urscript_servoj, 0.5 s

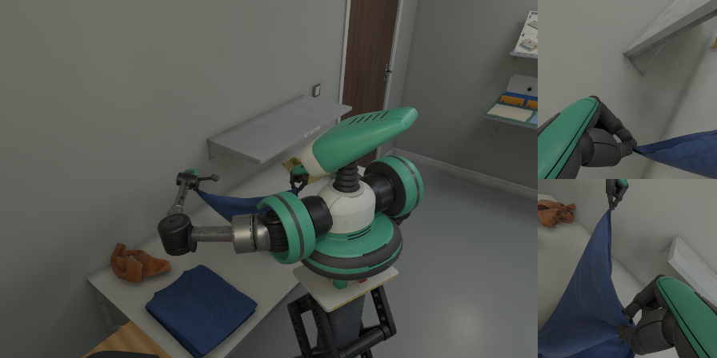R joints 19 32 -18 135 39 -87 11, 413 -105 299, 14 8 -99, 83 54 16, 0, tips 14 40 123, 17 53 125, 7 45 63, -10 43 56, -22 41 51. L joints 77 58 -81 87 69 -29 16, 644 245 298, 34 -14 -93, -87 33 -37, 0, tips 8 -45 123, 17 -48 125, 7 -45 63, -10 -43 56, -22 -42 51. Torso joints 378. Base. Camera -677 635 1170, 74 -41 -53, -50 -87 -2
servoj([0.3324, 0.5535, -0.3145, 2.3529, 0.6722, -1.5156, 0.1926]) # right
rq_move(255) # right
set_thumb([0.014, 0.040, 0.123]) # right
set_index([0.017, 0.053, 0.125]) # right
set_middle([0.007, 0.045, 0.063]) # right
set_ring([-0.010, 0.043, 0.056]) # right
set_little([-0.022, 0.041, 0.051]) # right
servoj([1.3450, 1.0129, -1.4118, 1.5250, 1.2066, -0.5059, 0.2867]) # left
rq_move(255) # left
set_thumb([0.008, -0.045, 0.123]) # left
set_index([0.017, -0.048, 0.125]) # left
set_middle([0.007, -0.045, 0.063]) # left
set_ring([-0.010, -0.043, 0.056]) # left
set_little([-0.022, -0.042, 0.051]) # left
set_torso([0.378])
set_base([0.000, 0.000, 0.0000])

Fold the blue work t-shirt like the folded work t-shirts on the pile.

servoj([0.3192, 0.5451, -0.3662, 2.3670, 0.6455, -1.5157, 0.1958]) # right
set_thumb([0.017, 0.056, 0.117]) # right
set_index([0.019, 0.037, 0.117]) # right
set_middle([0.007, 0.045, 0.062]) # right
set_little([-0.021, 0.041, 0.052]) # right
servoj([1.3270, 1.0097, -1.4150, 1.4999, 1.2331, -0.4742, 0.2466]) # left
set_thumb([0.017, -0.065, 0.116]) # left
set_index([0.021, -0.029, 0.115]) # left
set_little([-0.021, -0.041, 0.051]) # left
set_base([0.000, 0.000, 0.0001])
